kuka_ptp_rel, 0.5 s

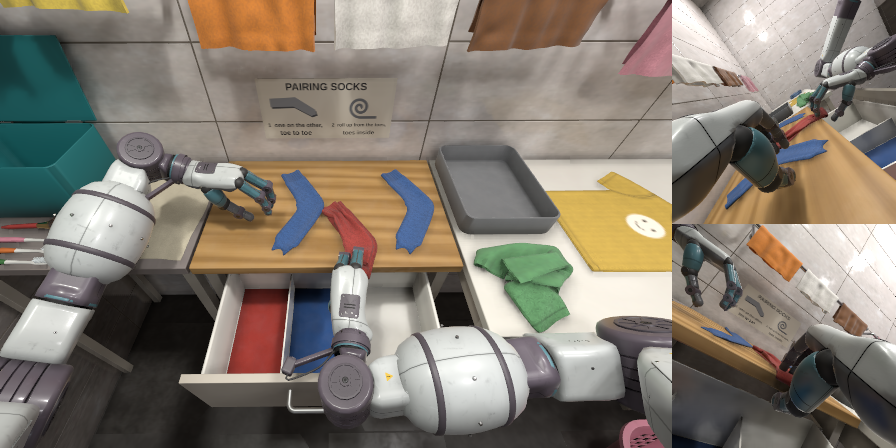R joints 70 35 -98 127 -45 -104 95, 568 -27 842, 74 -10 -67, 66 -10 74, 40, tips 21 28 153, 29 88 154, 6 88 155. L joints 56 33 -16 86 103 -87 -69, 707 187 901, 0 -50 -86, 0 86 -50, 36, tips 21 -30 154, 30 -86 155, 6 -86 155. Torso joints 453. Base. Head 0 48. Camera 208 0 1408, 67 0 -74, 0 -100 0

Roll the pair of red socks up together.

R: PTP_REL {A1 -2.27, A2 0.43, A3 2.61, A4 0.23, A5 -2.28, A6 1.60, A7 -1.89}
R: GRIP(35.3)
R: SET_thumb({thumb_x -0.2, thumb_y 3.2, thumb_z -0.6})
R: SET_index({index_x 0.0, index_y -1.3, index_z -0.5})
R: SET_middle({middle_x -0.7, middle_y 6.2, middle_z 1.7})
L: PTP_REL {A1 0.01, A2 0.02, A3 0.02, A4 0.05, A5 0.01, A6 0.00, A7 0.03}
L: GRIP(36.5)
